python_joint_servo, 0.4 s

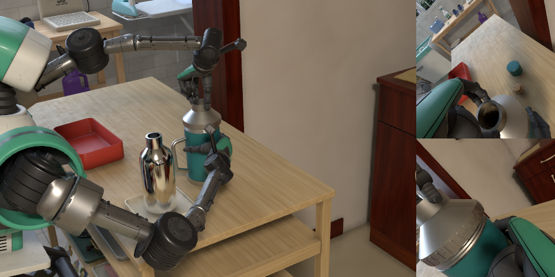R joints 59 22 -60 78 107 -20 25, 601 115 115, -16 97 -21, 99 16 1, 96, tips 16 -10 123, 22 106 124, 5 101 127, -11 101 122, -28 99 105. L joints 122 5 -110 52 90 -115 129, 601 114 242, 0 0 -100, 3 -100 0, 46, tips 16 -18 124, 24 -79 125, 6 -78 125, -10 -43 56, -22 -42 51. Torso joints 207. Base. Camera -106 -1211 834, 43 79 -42, 86 -50 -6
right.servo_j([1.023, 0.384, -1.043, 1.356, 1.866, -0.355, 0.439])
right.gripper.move(0.096)
right.move_thumb(0.016, -0.010, 0.123)
right.move_index(0.022, 0.106, 0.124)
right.move_middle(0.005, 0.101, 0.127)
right.move_ring(-0.011, 0.101, 0.122)
right.move_little(-0.028, 0.099, 0.105)
left.servo_j([2.124, 0.084, -1.913, 0.916, 1.569, -2.015, 2.249])
left.gripper.move(0.046)
left.move_thumb(0.016, -0.018, 0.124)
left.move_index(0.024, -0.079, 0.125)
left.move_middle(0.006, -0.078, 0.125)
left.move_ring(-0.010, -0.043, 0.056)
left.move_little(-0.022, -0.042, 0.051)
torso.move(0.207)
base.move(0.000, 0.000, 0.000)

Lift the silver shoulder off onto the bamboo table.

right.servo_j([1.023, 0.383, -1.046, 1.353, 1.863, -0.354, 0.439])
right.gripper.move(0.084)
right.move_thumb(0.012, 0.019, 0.125)
right.move_index(0.021, 0.079, 0.129)
right.move_middle(0.005, 0.088, 0.127)
right.move_ring(-0.011, 0.094, 0.124)
right.move_little(-0.028, 0.100, 0.105)
left.servo_j([2.166, 0.098, -1.897, 0.932, 1.550, -2.016, 2.164])
left.gripper.move(0.031)
left.move_thumb(0.018, -0.045, 0.117)
left.move_index(0.022, -0.064, 0.123)
left.move_middle(0.006, -0.066, 0.122)
left.move_little(-0.021, -0.041, 0.051)
